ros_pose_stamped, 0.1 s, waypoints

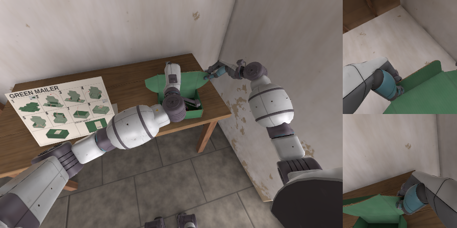R 735 -302 191, 12 78 -62, 99 -15 0, 0, tips 21 49 153, 30 64 155, 6 69 154. L 689 -94 273, 81 -2 -58, -58 0 -81, 0, tips 21 -49 152, 30 -65 155, 5 -66 153. Base. Camera 117 -10 743, 57 -8 -82, -14 -99 0
right_pose: {position: {x: 0.7353, y: -0.3017, z: 0.1910}, orientation: {x: -0.682, y: -0.585, z: -0.333, w: 0.285}}
right_gripper: {position: 0.0000}
right_thumb: {thumb_x: 0.0208, thumb_y: 0.0487, thumb_z: 0.1526}
right_index: {index_x: 0.0303, index_y: 0.0638, index_z: 0.1547}
right_middle: {middle_x: 0.0063, middle_y: 0.0687, middle_z: 0.1536}
left_pose: {position: {x: 0.6891, y: -0.0945, z: 0.2732}, orientation: {x: -0.626, y: 0.631, z: -0.329, w: 0.318}}
left_gripper: {position: 0.0000}
left_thumb: {thumb_x: 0.0213, thumb_y: -0.0492, thumb_z: 0.1523}
left_index: {index_x: 0.0301, index_y: -0.0655, index_z: 0.1554}
left_middle: {middle_x: 0.0051, middle_y: -0.0665, middle_z: 0.1535}
base: {forward: 0.0000, left: 0.0000, turn_left: 0.000}

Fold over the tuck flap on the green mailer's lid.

right_pose: {position: {x: 0.7370, y: -0.3027, z: 0.1926}, orientation: {x: -0.683, y: -0.585, z: -0.332, w: 0.285}}
right_thumb: {thumb_x: 0.0262, thumb_y: 0.0839, thumb_z: 0.1356}
right_index: {index_x: 0.0284, index_y: 0.0385, index_z: 0.1418}
right_middle: {middle_x: 0.0067, middle_y: 0.0585, middle_z: 0.1485}
left_pose: {position: {x: 0.6925, y: -0.0936, z: 0.2655}, orientation: {x: -0.626, y: 0.632, z: -0.326, w: 0.319}}
left_gripper: {position: 0.0009}
left_thumb: {thumb_x: 0.0264, thumb_y: -0.0845, thumb_z: 0.1349}
left_index: {index_x: 0.0281, index_y: -0.0363, index_z: 0.1413}
left_middle: {middle_x: 0.0066, middle_y: -0.0545, middle_z: 0.1478}
base: {forward: -0.0002, left: -0.0003, turn_left: 0.000}
